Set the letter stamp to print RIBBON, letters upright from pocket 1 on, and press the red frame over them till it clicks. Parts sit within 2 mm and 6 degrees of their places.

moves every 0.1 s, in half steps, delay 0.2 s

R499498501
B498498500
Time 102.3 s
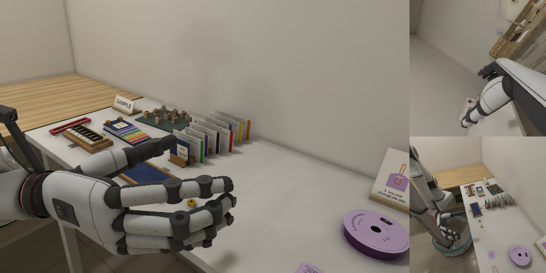C526 R497554339588490547546493412136t521485675i530648677m506649678r482650673l460647646e395472359

B491492500
B482484500
B473477500
B465470500
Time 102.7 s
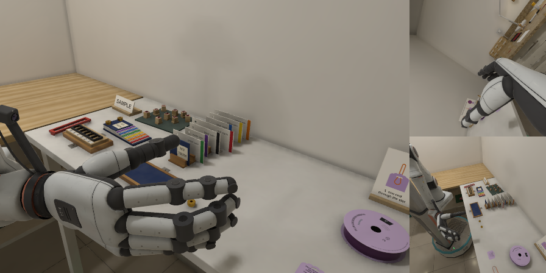C526 R499554337588490547546493412136t521484675i530648677m506649678r482650673l460647646e396472358

B460465500
B456461500
B452458500
B451457499
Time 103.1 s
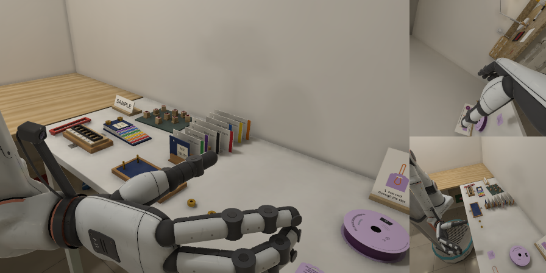C526 R517554321588490547546493412136t521484675i530648677m506649678r482650673l460647646e416472342

B451457499
B454460500
B457463500
B462467500
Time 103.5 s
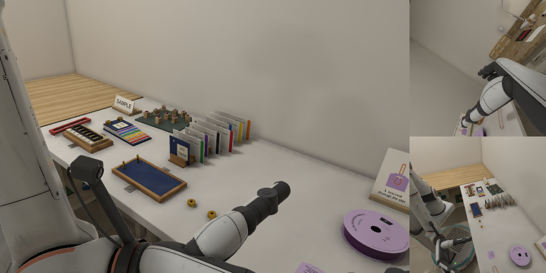C526 R537554305588490547546493412136t521484675i530648677m506649678r482650673l460647646e432472328

B469473500
B477480500
B486487500
hold
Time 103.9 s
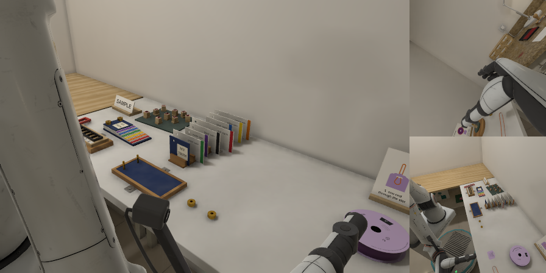C526 R554554291588490547546493412136t521484675i530648677m506649678r482650673l460647646e451472312

hold
hold
hold
hold
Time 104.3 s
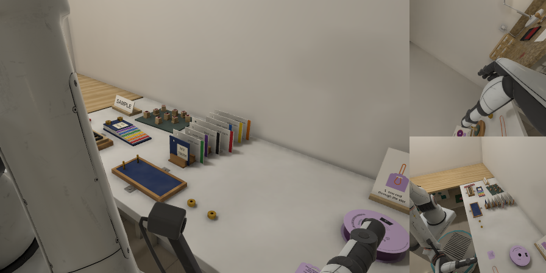C526 R555554291588490547546493412136t521484675i530648677m506649678r482650673l460647646e453472311

hold
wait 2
Rr500498500
Ri502500500m501500500r500472500l501489505
Ri503500500m502500500r501427480l505450508
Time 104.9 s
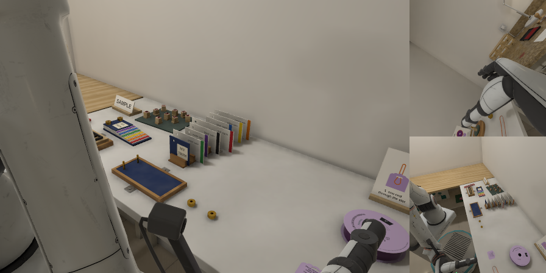C526 R555554291588490547546493412136t521484675i530648677m506649678r482649673l460647646e453472311

Ri503500500m503500500r503413438l510415480
Rr503443427l509424439
Rr503481450l507464438
Rr501499484l502496461
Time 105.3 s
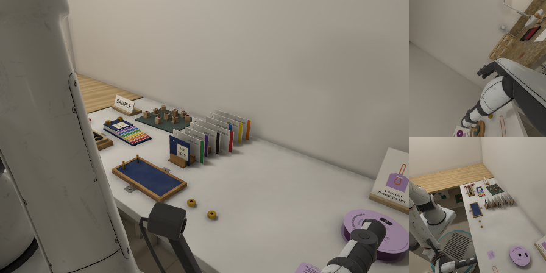C526 R555554291588490547546493412136t521484675i533648677m508649678r485557616l470560626e453472311

Rr500500497l500501491
R499498504500498500500t500502501i500494501m500497500r500501494l500500494
R496502519503492503500t500508501i500489501m500492500
R494504536506486505500t500513501i500486500m500488500
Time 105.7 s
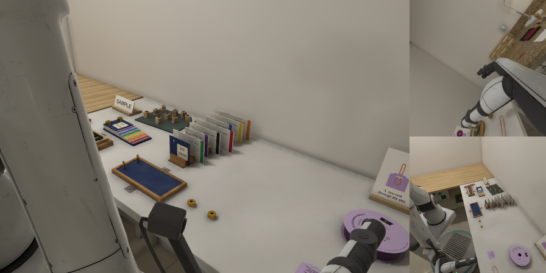C526 R555554291588490547546493412136t521484675i533648677m509649678r486556599l470555589e453472311

R493506554509476508500t500513501i501489500m500488500
R494506568509470511500t500509501i501489500m500488500
R494508574507466512500i500487500m500488500
R495508575506464514500i500488500m500488500
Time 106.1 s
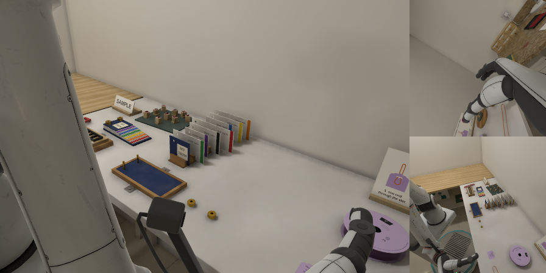C526 R554555300581491558558500419115t521497677i534632678m509636678r486557594l469555585e451471312

R497508574505464515500t500501498i500488500m500488500
R500508576503464514500t500508499i500488500m500488500
R502508576500464514500t500510500i500488500m500488500
R504508575498464514500t500510500i500488500m500488500
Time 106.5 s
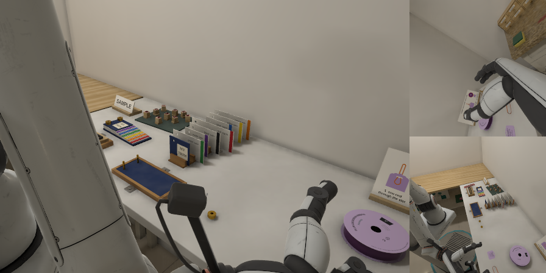C526 R552558319562496578578512439092t522503677i534614678m509618678r486557594l469555585e449469315

R504506575493464513500t500511500i500488500m500488500
R504506575491466513500t500510500i500495500m500488500
R505504573489466514500t500511500i500495500m500495500
R504504575488466513500t500511500m500495500
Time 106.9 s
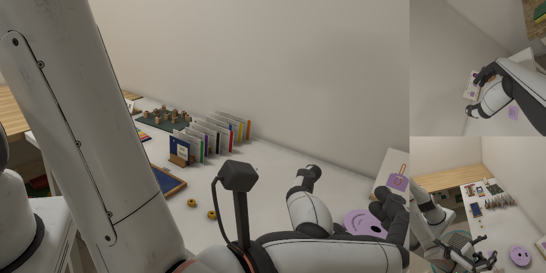C526 R552560334542502591589518458066t522515677i534600678m509605678r486557594l469555585e449469317

R502504574485466513500t500512500
R501504575483468512500t500512500
R500504574482468510500t500506499i500497499m500496499r500500499l501500499
R495504575479468511500t501522495i499488497m500488496r500501496l501501497
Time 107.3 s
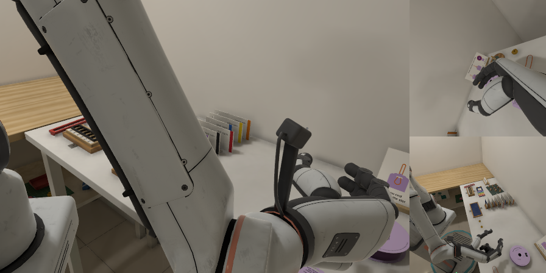C526 R552562351517514598595525480048t522529677i534597678m509598678r486557594l469555585e450469320

R493502575478470509500t500502500i500499500m500499500r499500500l501500500
R490502578476472508500t501515497i499495499m500495499r500500499l500500499
R487502575475472506500t499492502i500507502m500507502r500500502l500500502
R483502574475472504500t499494501r500500501l500500501
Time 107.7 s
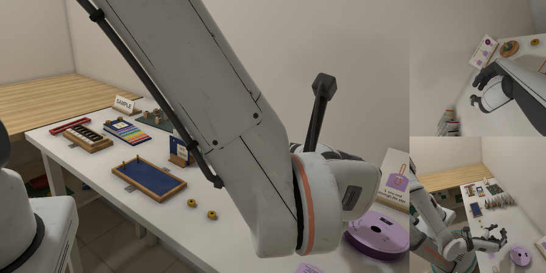C526 R549564369490531595595532499029t522542675i533592677m509593677r486557593l470555584e450468327

R480502577473472502500i501506501
R476504579472474501500
R473502576472476501500
R469502577472476498500
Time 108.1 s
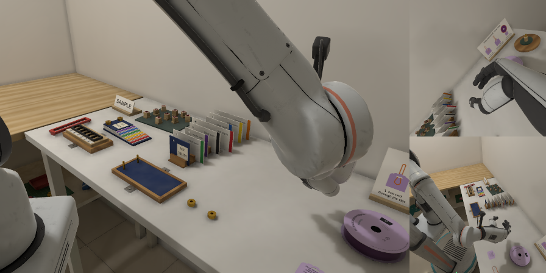C526 R544566385471548583593536512039t521537676i534597678m509597678r486557594l470555584e449467333

R467502579472476495500
R463504580472474495500
R462504582471476492500
R462502582474476490500
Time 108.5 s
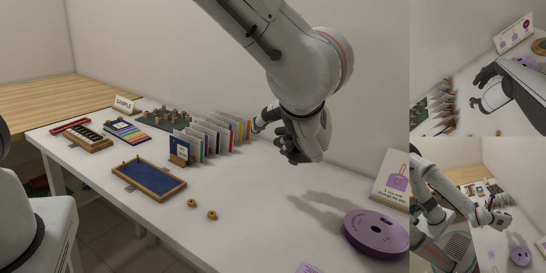C526 R536569401458564564590538521040t521536676i534597678m509597678r486557594l470555584e445465340

R460502583476476488500
R460506583475476485500
R457506586475476482500
R455506589477476481500
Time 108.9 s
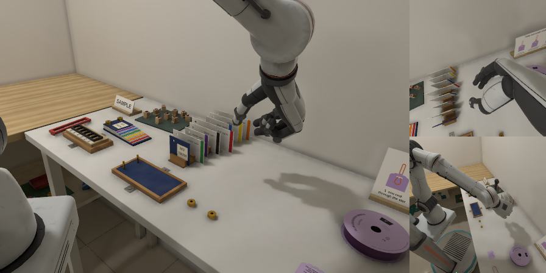C526 R528571417454579542589535530040t521536676i534597678m509597678r486557594l470555584e441465346

R453504591481476479500
R451506591484476476500
R451508591487476476500
R448508594488476475500
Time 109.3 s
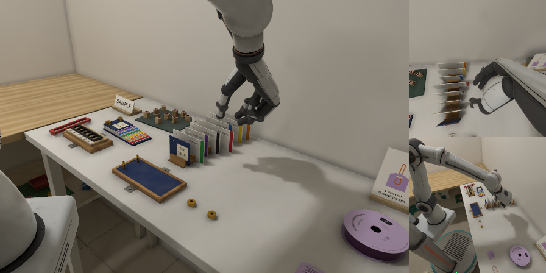C526 R520573434460589522587529540040t521536676i534597678m509597678r486557594l470555584e439465350

R445508597491476475500
R444508598494474475500
R445510597498474473500
R444512595501476473500
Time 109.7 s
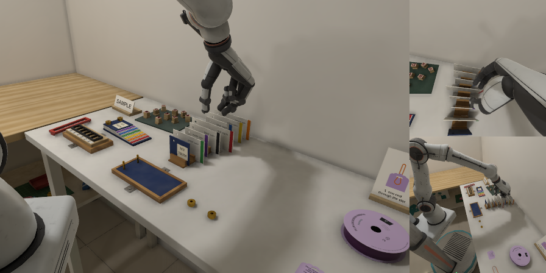C526 R508575456477597506582516555040t521536676i534597678m509597678r486557594l470555584e436466359

R444512595502476474500
R448514596505476477500
R456518596506476479500
R462520590508478483500
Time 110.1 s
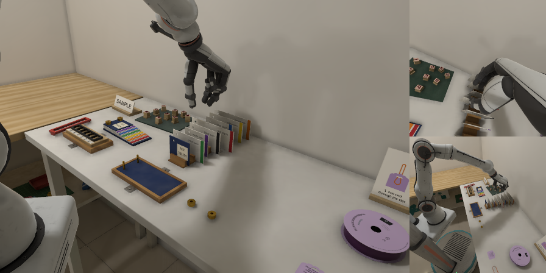C526 R497578477496600503572501570040t521536676i534597678m509597678r486557594l470555584e434468368

R471516572508482488500
R479514552508486491500
R491506524
R502500504
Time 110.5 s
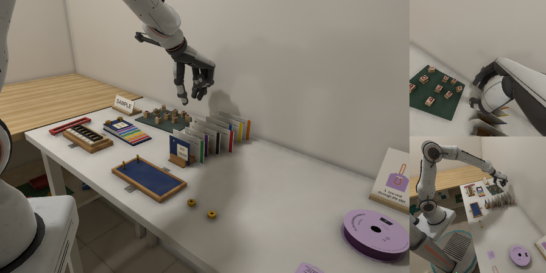C526 R491582494506600507560491579040t521536676i534597678m509597678r486557594l470555584e434472377

hold
hold
hold
R500498497
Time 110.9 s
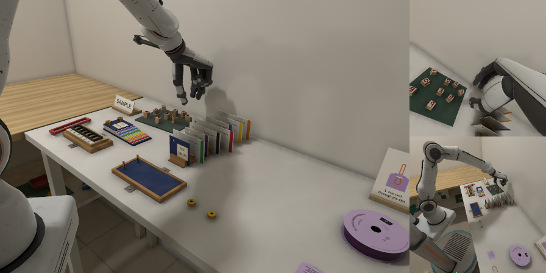C526 R491583495506599508560490579040t521536676i534597678m509597678r486557594l470555584e434473378

Rt508506501i496494500m497487501r500497491l501498493
Rm498479491
Rm499478490r500497491
Rm501479488r500499496
Rm501481487
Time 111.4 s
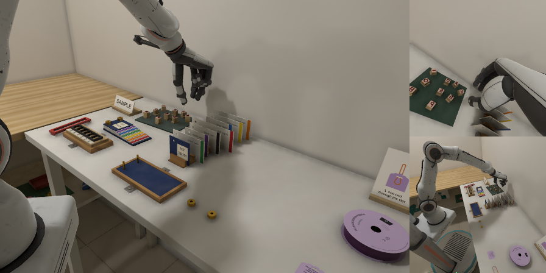C526 R491583495506599508560490579024t528541677i530592678m506580673r486554586l470554578e435473378

Rm500482486
Rm500483485
Rm500485484
Rm500486483
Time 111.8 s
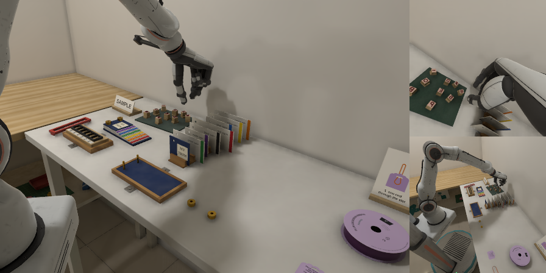C526 R491583495506599508560490579010t529542677i530591678m507556656r486553584l470553577e435473378

Rm501488483
Rm501493486
Rm500497489
Rm500500492
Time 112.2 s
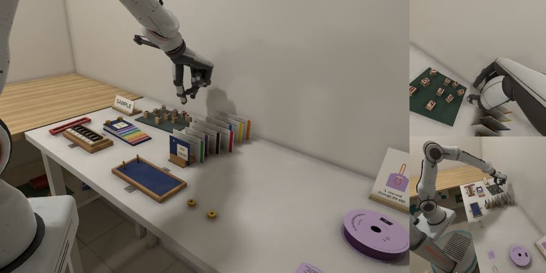C526 R491583495506599508560490579001t529542677i530591678m508539635r486553584l470553577e435473378

Rm500501492
Rm500501493
R498496496m500501493
Rm500502493
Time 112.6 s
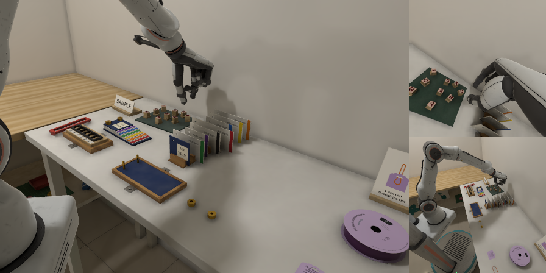C526 R491583495506599508560490579001t529542677i530591678m508538624r486553584l470553577e435473378

R500496497m500502493
Rm500503494
Rm500503494
R499498499500498497500m500501498
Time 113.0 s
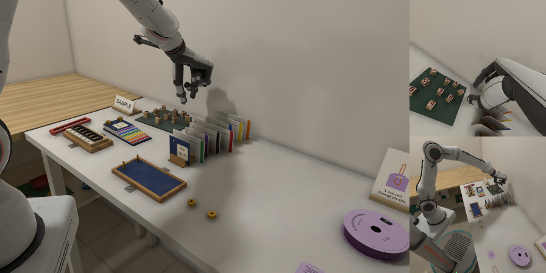C526 R491582495506599508560490579002t529542677i530591678m508540613r486553584l470553577e434472377

R497498503498494493500m500501498
R495500509497488489500m500501498
R493502513494480483500
R491504516492476479500m500501498
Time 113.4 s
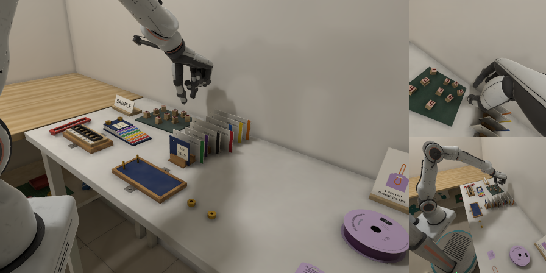C526 R491582496509599508557488581004t529542677i530591678m508543609r486553584l470553577e434473378

R491508516491474478500m500501498
R492512512489472476500m500501498
R493516507489472476500m500501498
R492518506489474479500m500501498
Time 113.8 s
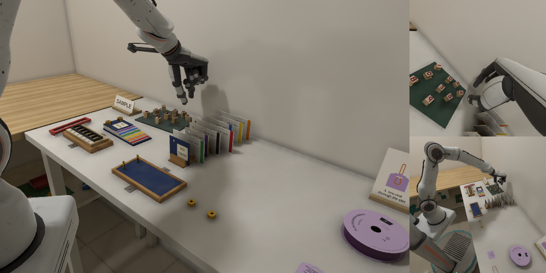C526 R490584499521598504542487590004t529542677i530591678m508544607r486553584l470553577e434474380

R493520507489474479500m500501498
R495518509489472479500m500501498
R493520507489472479500m500501498
R493518504490476482500m500501498
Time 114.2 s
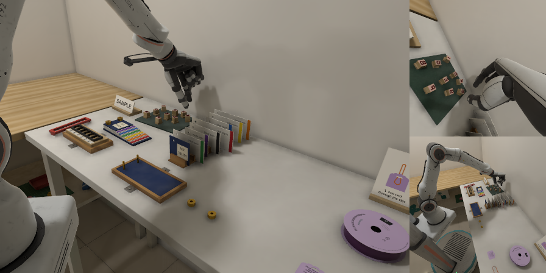C526 R490588501537593502520490597005t529542677i530591678m508545604r486553584l470553577e433476383

R494520503493484488500m500501498
R499520501497492494500m500501498
R499516499500498497500m500501498
R500506497m500502498
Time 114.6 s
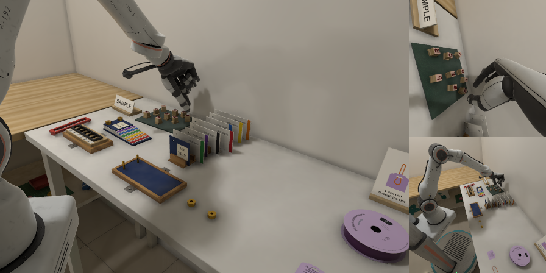C526 R489592503549587503502496600006t529542677i530591678m508547602r486553584l470553577e433478386

R500502497500500500500
Rm500502498
hold
Rm500502498
